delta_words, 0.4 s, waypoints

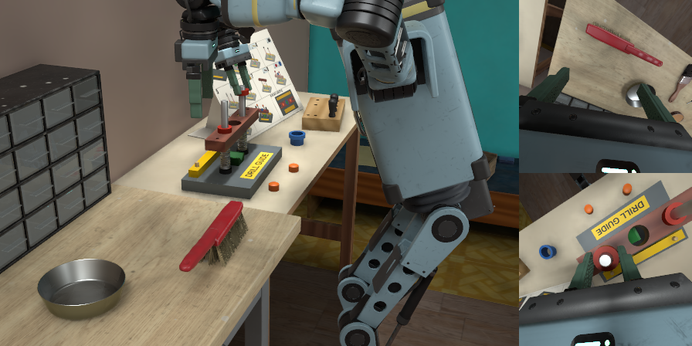R -48 552 1869, 30 93 -22, -59 0 -80, 39. L -107 382 1212, 0 100 0, -10 0 -100, 110. Base. Camera 786, 0 40 92, 100 0 0

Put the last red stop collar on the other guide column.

R left 3 down 24 away 2 tipnear 9 tipright 12 close 1 L right 0 tipaway 0 B500500500
